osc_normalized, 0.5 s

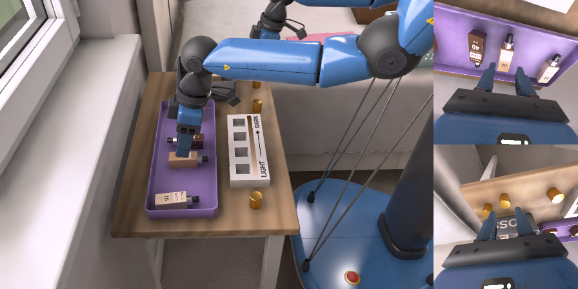R 370 -252 71, 26 0 -97, 0 100 0, 40. L 568 84 73, 23 1 -97, -3 100 0, 44. Base. Camera 486 694 626, 1 -74 -67, -100 1 -2

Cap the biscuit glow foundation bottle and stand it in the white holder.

[-0.005, -0.001, -0.007, 0.000, 0.000, 0.000, 0.15, 0.019, -0.013, -0.002, 0.000, 0.000, 0.000, 0.07, 0.000, 0.000, 0.000]
